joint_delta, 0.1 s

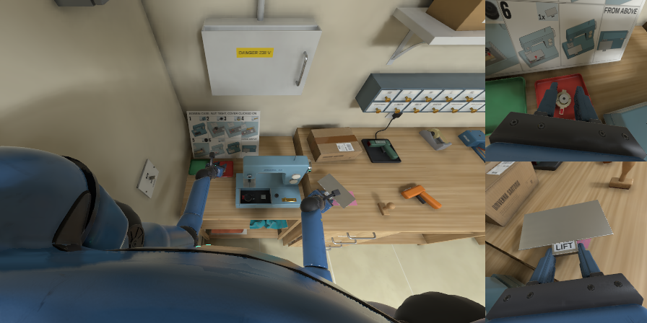R joints -5 -8 93 -44 -56 -116, 506 -302 922, 56 -52 -65, -68 -73 0, 44. L joints 13 2 73 27 -32 144, 584 273 867, 74 -8 -67, -11 -99 0, 34. Torso joints 832. Base. Head 15 57. Camera 98 17 1744, 52 14 -84, 25 -97 0

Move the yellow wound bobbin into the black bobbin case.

R499499501498500502490 L500501497502502498500 B500500500 E500500
